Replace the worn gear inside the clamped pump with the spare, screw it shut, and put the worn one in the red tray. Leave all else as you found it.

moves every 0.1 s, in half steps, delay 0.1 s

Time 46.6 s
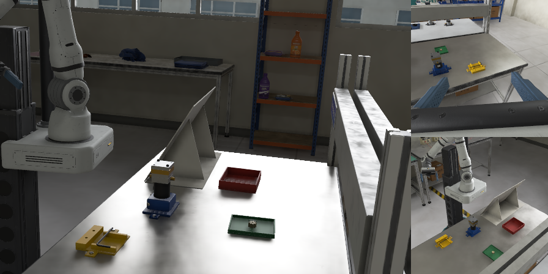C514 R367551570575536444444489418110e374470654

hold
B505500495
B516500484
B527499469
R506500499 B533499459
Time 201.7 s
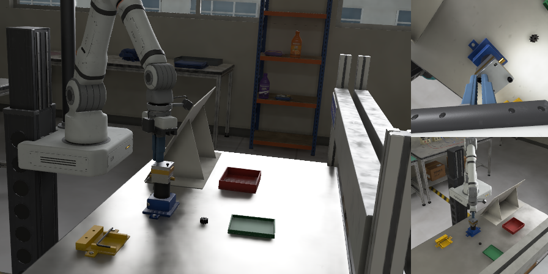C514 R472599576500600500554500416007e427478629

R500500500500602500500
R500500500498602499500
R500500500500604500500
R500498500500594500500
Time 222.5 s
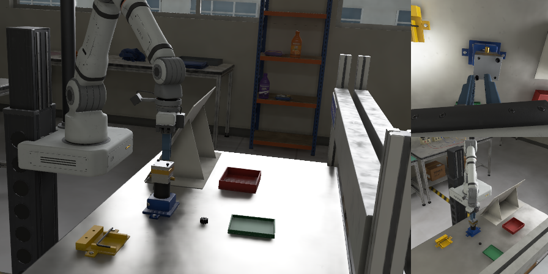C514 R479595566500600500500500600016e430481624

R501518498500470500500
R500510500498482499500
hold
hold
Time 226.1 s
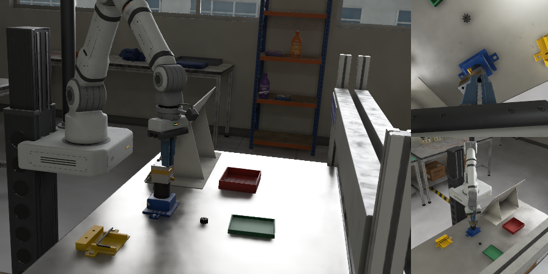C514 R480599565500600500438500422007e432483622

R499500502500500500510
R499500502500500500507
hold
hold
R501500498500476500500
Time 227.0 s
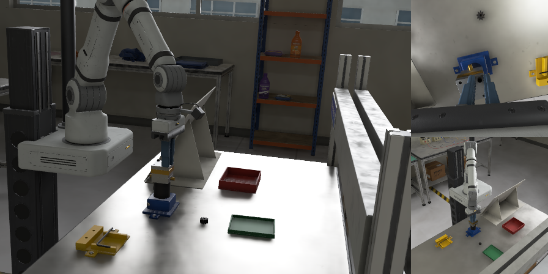C514 R479599565500600500475500403014e432483622

R500500500500396500500
R500500500500398500500
R500500500500398500500
R500500500499396502500
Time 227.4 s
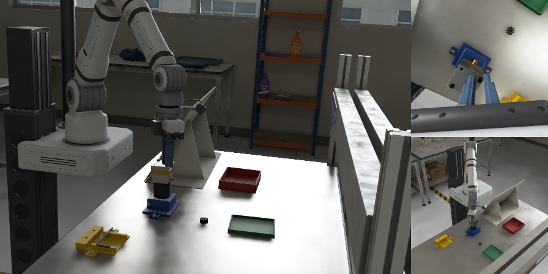C514 R480599565500600500550500414014e432483622

R500500500499396502500
R500500500500396500500
R500500500500398500500
R500498500500398500500
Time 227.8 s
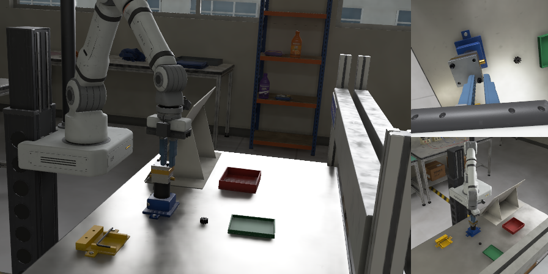C514 R480599565500600500597500475014e432483622

R500498500499396502500
R498500499499396502500
R499500502500396500500
R500500500500398500500
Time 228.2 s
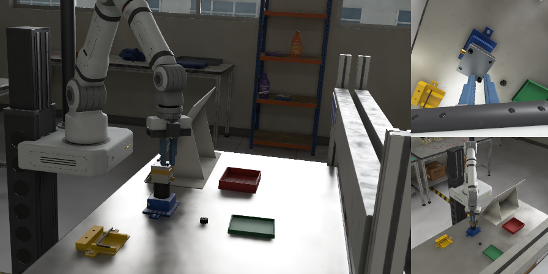C514 R479599565500600500587500550014e432483622

R500500500499398502500
R500500500499396502500
R500500500500396500500
R500498500500398500500
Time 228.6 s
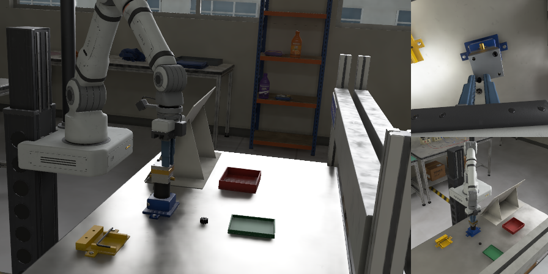C514 R480599565500600500526500596014e432483622

R500500500499398502500
R500500500499396502500
R500500500500396500500
R500498500500396500500
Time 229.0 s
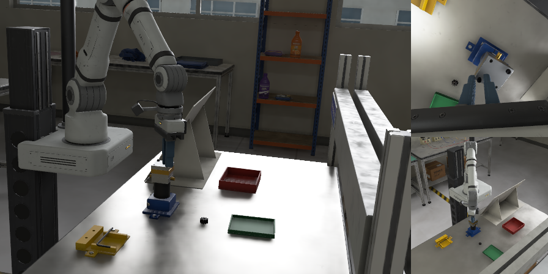C514 R480599565500600500451500587014e432483622

R499500502500398500500
R500500500500398500500
R498500499500396500500
R500500500498396499500
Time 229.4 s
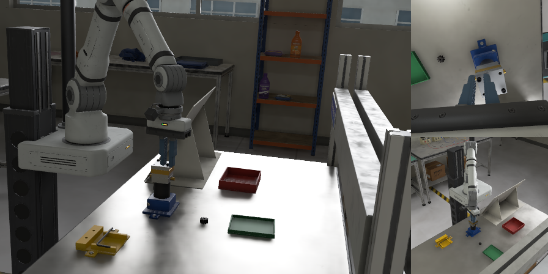C514 R480599565500600500404500527014e432483622

R500500500498398499500
R500498500499420502500
R500498500499462502500
R500500500500490500500
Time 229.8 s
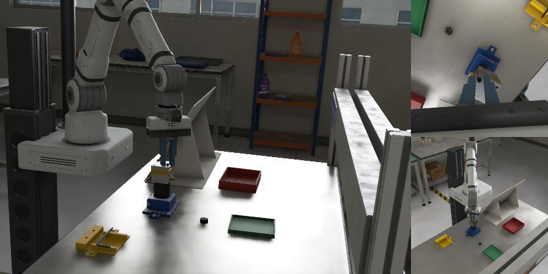C514 R479599565500600500407500462014e432483622

hold
hold
R500500500500502500486
hold
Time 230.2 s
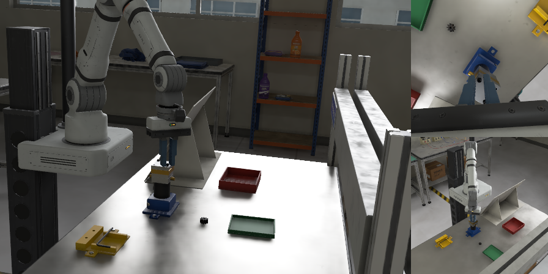C514 R479599565500600500412500453014e432483622

R500500500500500500500
hold
hold
hold
